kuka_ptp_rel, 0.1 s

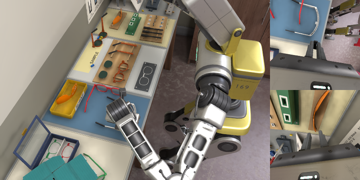R joints 80 50 -64 36 -117 90 -125, 538 -568 87, 6 -16 -98, 95 33 0, 26. L joints 33 65 -19 124 -81 101 -47, 337 248 121, -3 -38 -93, -100 9 0, 12. Torso joints 341. Base. Camera 202 827 1040, 11 -63 -77, -98 -18 1

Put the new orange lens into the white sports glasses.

R: PTP_REL {A1 -0.49, A2 0.03, A3 0.03, A4 0.02, A5 0.12, A6 -0.44, A7 0.06}
L: GRIP(0.4)
